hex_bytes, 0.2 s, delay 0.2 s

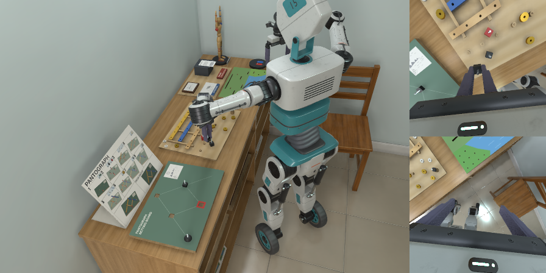R 345 1012 1784, 0 100 0, 88 0 47, 128. L -80 1230 1392, 0 100 1, 69 -1 72, 21. Base. Camera 1344, -5 66 75, 100 8 0

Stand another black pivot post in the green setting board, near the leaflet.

8008008008008008000008075288007FF7FA734E1D800800800
